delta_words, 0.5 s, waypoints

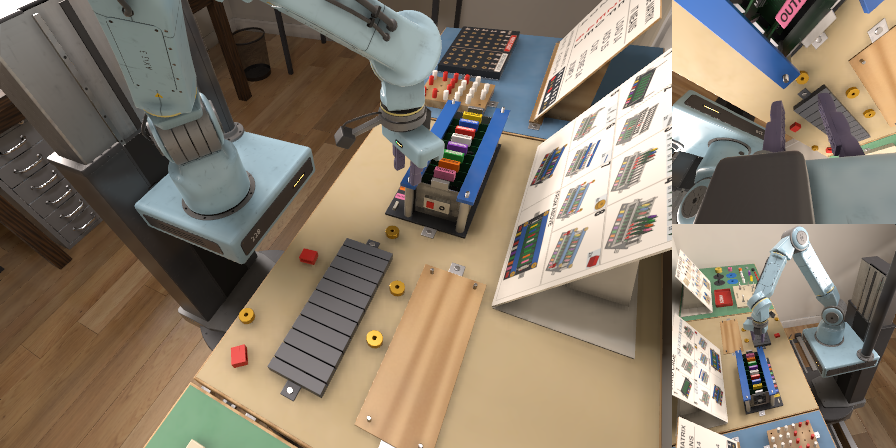R 61 428 486, 1 100 1, 47 0 -88, 34. Base. Camera 567, -9 76 65, 99 11 0

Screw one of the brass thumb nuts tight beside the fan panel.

R left 30 down 8 near 37 tipnear 1 ccw 51 B500500500
